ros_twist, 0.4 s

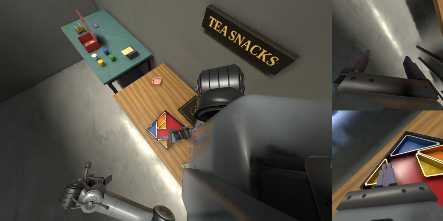R 202 -159 867, 79 20 -58, 17 -98 -11, 1. L 514 113 1049, 7 -6 -100, -100 -6 -6, 94. Base. Head -83 69. Camera 167 -56 1762, 4 -36 -93, -99 -12 0

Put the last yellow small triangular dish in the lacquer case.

right_twist: {linear: {x: 0.001, y: 0.000, z: -0.019}, angular: {x: 0.01, y: -0.01, z: -0.01}}
right_gripper: {position: 0.000}
left_twist: {linear: {x: 0.000, y: 0.000, z: 0.000}, angular: {x: 0.00, y: 0.00, z: 0.00}}
left_gripper: {position: 0.094}
cmd_vel: {linear: {x: 0.000, y: 0.000}, angular: {z: 0.000}}
head: {pan: 0.00, tilt: 0.00}
